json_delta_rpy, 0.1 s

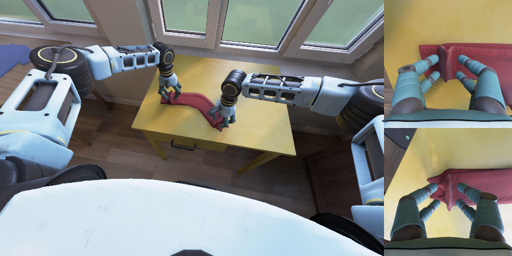R 467 -60 729, 0 0 -100, 73 68 0, 34, tips 19 -26 131, 19 24 131, -19 24 131, -19 -24 131. L 575 212 730, 0 0 -100, 17 -99 0, 33, tips 18 25 131, 19 -25 131, -19 -25 131, -19 23 131. Base. Camera 118 13 1260, 47 9 -88, 19 -98 0

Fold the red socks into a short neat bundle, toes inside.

{"right": {"grip": 0.41, "thumb": {"thumb_x": 0.0, "thumb_y": 1.4, "thumb_z": 0.3}, "index": {"index_x": 0.0, "index_y": -2.0, "index_z": 0.2}, "middle": {"middle_x": 0.0, "middle_y": -2.1, "middle_z": 0.3}, "ring": {"ring_x": 0.0, "ring_y": 2.2, "ring_z": 0.3}}, "left": {"grip": 0.41, "thumb": {"thumb_x": 0.0, "thumb_y": -1.6, "thumb_z": 0.1}, "index": {"index_x": 0.0, "index_y": 1.1, "index_z": 0.0}, "middle": {"middle_x": 0.0, "middle_y": 1.6, "middle_z": 0.1}, "ring": {"ring_x": 0.0, "ring_y": -1.8, "ring_z": 0.1}}}
